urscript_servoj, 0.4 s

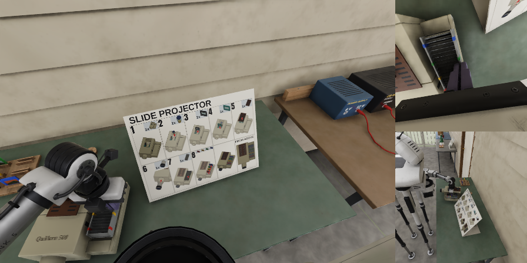R joints -101 91 87 143 -93 -90 153, 498 142 100, 1 0 -100, -26 -97 0, 3. Torso joints 628. Base. Camera 245 -24 618, 64 -20 -74, -30 -95 0
servoj([-1.7607, 1.5865, 1.5227, 2.5009, -1.6146, -1.5764, 2.6630])
rq_move(249)
set_torso([0.628])
set_base([0.000, 0.000, 0.0000])

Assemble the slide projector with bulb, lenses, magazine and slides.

servoj([-1.7756, 1.5698, 1.5720, 2.4902, -1.5583, -1.5634, 2.6894])
rq_move(255)
